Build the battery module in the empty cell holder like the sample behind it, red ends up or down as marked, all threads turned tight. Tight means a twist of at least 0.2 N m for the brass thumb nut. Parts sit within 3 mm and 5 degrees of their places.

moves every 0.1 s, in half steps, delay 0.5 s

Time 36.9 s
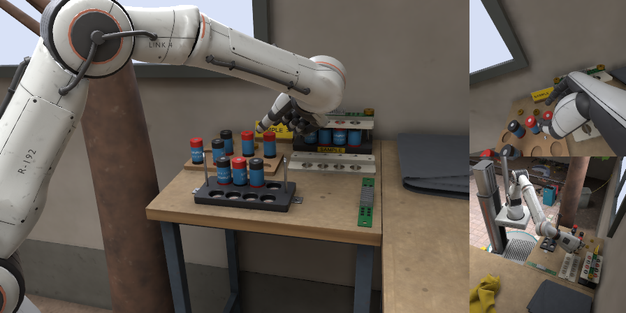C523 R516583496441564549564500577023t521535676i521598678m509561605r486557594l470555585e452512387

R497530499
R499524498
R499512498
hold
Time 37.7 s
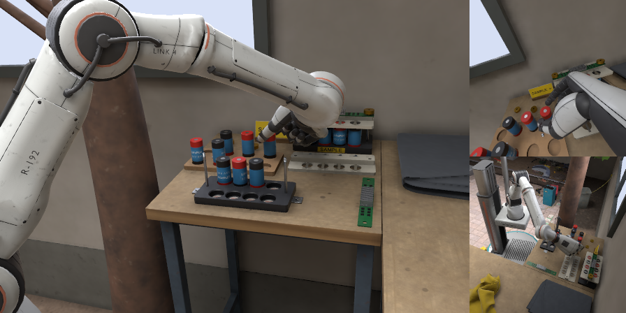C523 R516590496441564550564499577023t521535676i521598678m509561605r486557594l470555585e454514388

Ri500494500
Rt500504500
Rt500503500i500496500
Rt500503500i501494500
Rt500503500i500497500
Ri500496499
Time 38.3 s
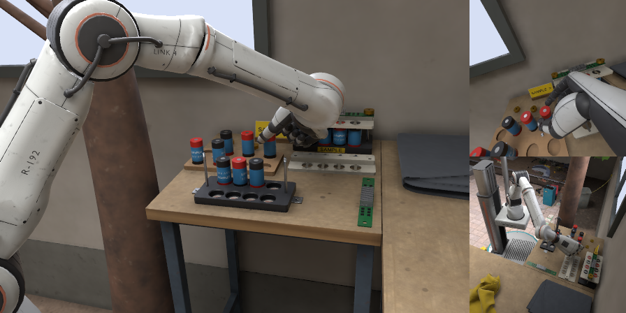C523 R516590496442564550564499577019t522538676i522594678m509561605r486557594l470555585e454514388

Rt501510497i501490496m500500497r500500496l500501497
Rt501517495i502483494m500500495l501500496
R497494499t501518495i502483495r500500496l501501496
R497476499t501518495i502483495m500500495r500500496l501501496
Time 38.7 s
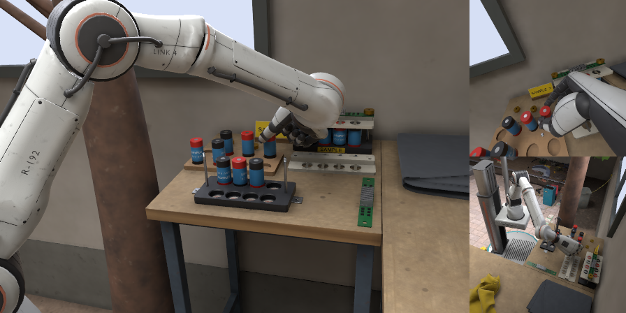C523 R516590496442564550564499577015t522540677i522591679m509561605r486557594l470555585e454514388

R497454497m500500496r500500496
R499432490t502518495m500500496r500501496l501501497
R499422479500498500500m500500496r500501496l500501497
R498426461500496500500m500500496r500501496l500501497
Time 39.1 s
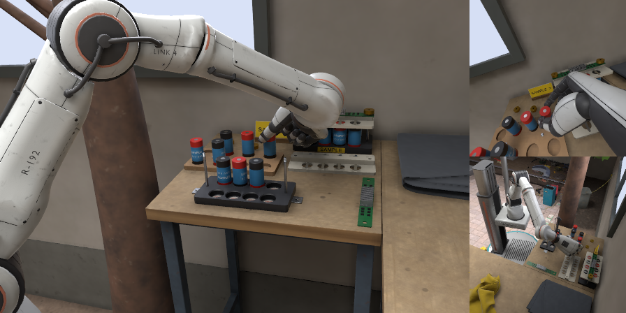C523 R516590496442564550564499577013t522542676i522589677m509562602r486557591l470556581e453513388

R498438442500494500500m500500496r500501496l500501497
R495456426m500500496r500501496l500501497
R496472417501496502500
R495486413499494503500m500501497r499502498l500501498
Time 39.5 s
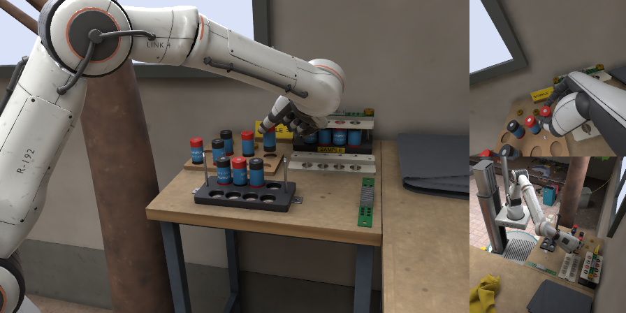C523 R516579495442564550564499577012t521542676i522589678m509562597r486557586l470557577e450510385

R496496413
R495500413500494500500
R495506413500494500500m500501499r500502499
R496526423499494503500
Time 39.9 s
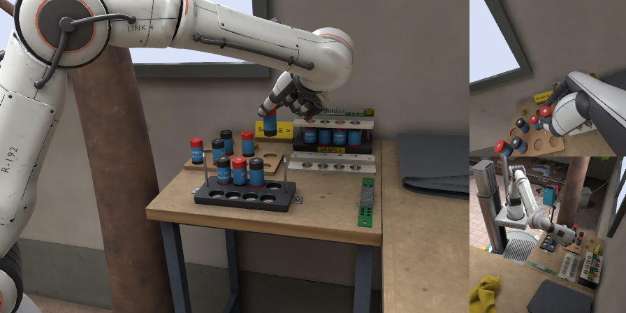C523 R516568481441564548562499578013t521542676i522589678m509562592r486558581l469559573e446506378

R496546438499494503500
R497558465
R498562488500494500500
R498554501
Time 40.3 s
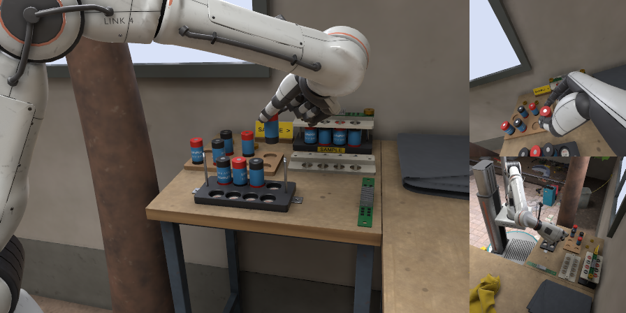C523 R515567463440564547560499580013t521542676i522589678m509563589r486560580l469559572e443503371

R498540501498498501500
R497518499
R497504499
hold
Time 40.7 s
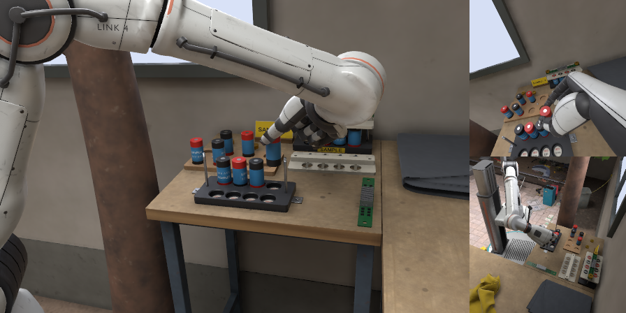C523 R515577452438564545559500581013t521542676i522589678m509564589r486561579l469559572e446505370

hold
hold
R498500501
R497502503499500498500
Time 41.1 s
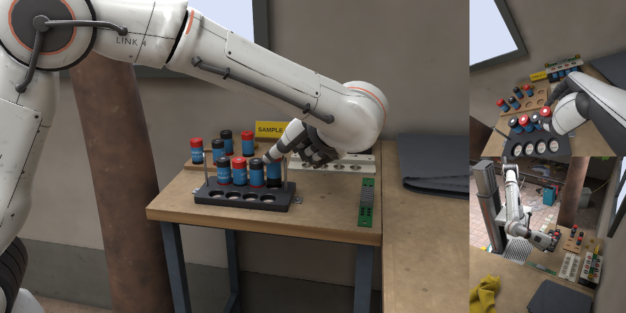C523 R515584452437564544557500582013t521542676i522589678m509564589r486561579l469559572e449506371

R497506503
R498508501
R497508499
R497506499
R498506501
R498508501
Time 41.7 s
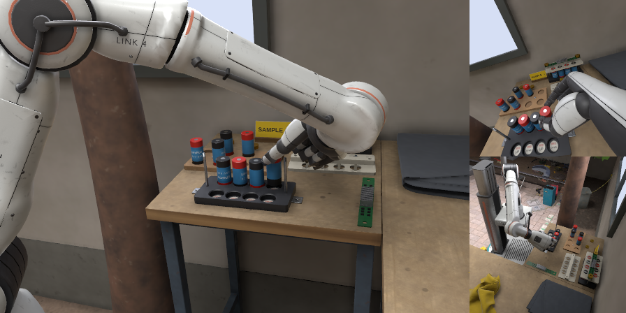C523 R515585452437565543557500582013t521542676i522589678m509564589r486561579l469559572e449506371

R498506501
R497504499
R497504499
hold
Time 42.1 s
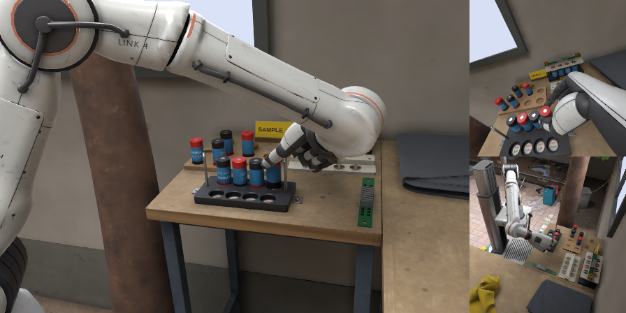C523 R515587452437565543557500582013t521542676i522589678m509564589r486561579l469559572e449507371

R500500500
hold
R497498499
hold
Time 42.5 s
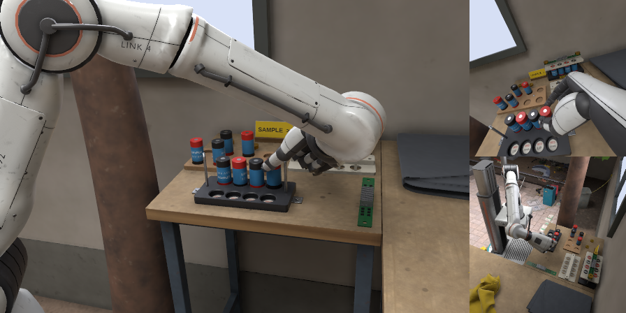C523 R515589452437565543557500582013t521542676i522589678m509564589r486561579l469559572e450507371

Rt502513497i502488497
Rt501505499i501496499
Rt500499500i500501500
Rt500499500i500501500
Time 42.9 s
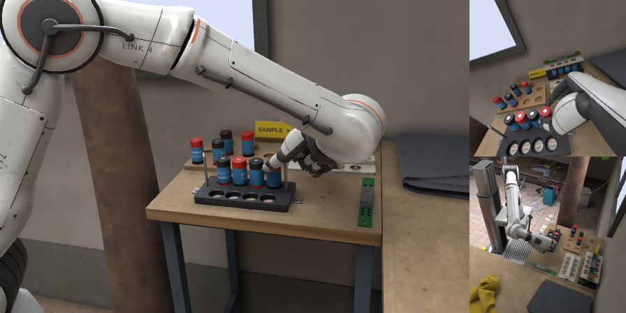C523 R515590452437565543557500582013t521542676i522589678m509564589r486561579l469559572e450507371

Rt500498500i500501500
Rt500498500i500502500
Rt500495500i500505500m500499502r500499502l500499502
Rm500500503
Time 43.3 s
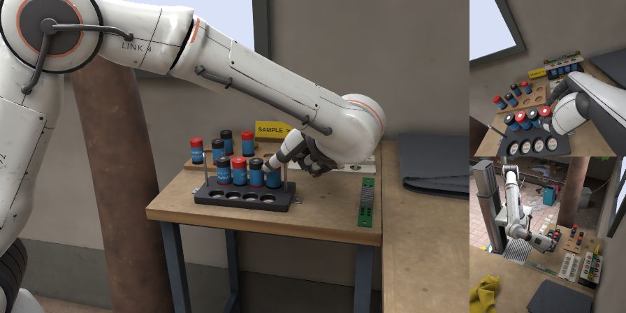C523 R515590452437565544557500582016t521540676i522591678m509564589r486561579l469559572e450507371

Rt500497500m500498510r500497508l501497507
Rm500501510r500498505l501498504
R498496501m500499506r500496506l501498508
R498480501i499500500m500500503r500499507
R497460505500502500500m500500503l501499506
R490450527500504500500r500501505
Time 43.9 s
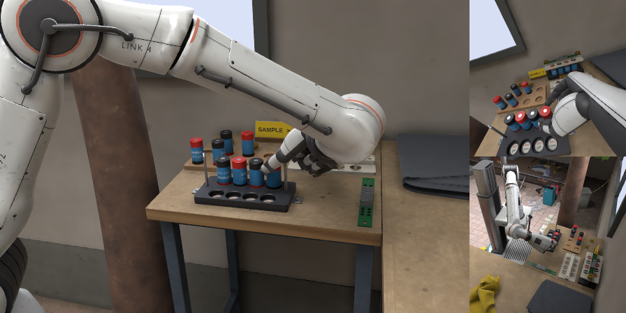C523 R515589452437565543557500582023t521536676i522596678m509563591r486560581l469558574e450507371

R482454552500506500500m500500503
R477470577500508500500m499500503
R474486593500510500500
R470496600500512500500m500500503
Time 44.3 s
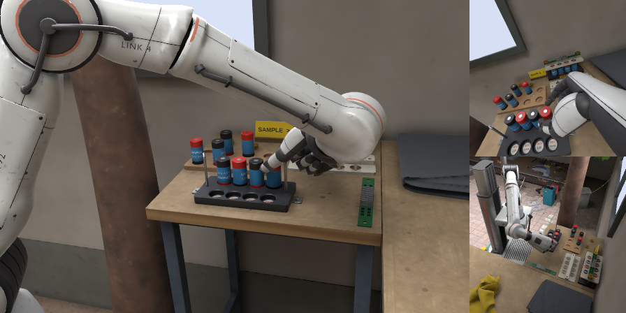C523 R515587452437565544557500582023t521535676i521597678m509562600r486557591l469556582e448506371

R471498598501512497500m500500502
R473498595501512497500
R473500591502512499500
R477506577502510499500
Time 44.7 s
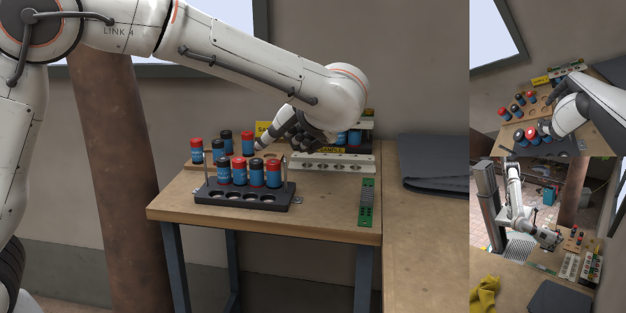C523 R512579465439565546561501579023t521535676i521597678m509562603r486557594l470555585e443504374

R481512563502508499500
R488518540502506499500
R492522521501506497500
R498516507
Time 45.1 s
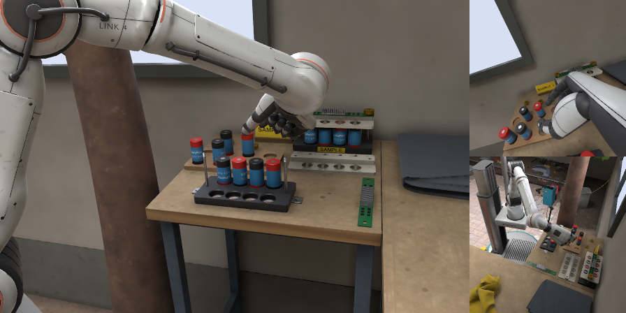C523 R506578487443565551567500575023t521535676i521598678m509562605r486557594l470555585e440504380

R498504501
hold
hold
R499514498
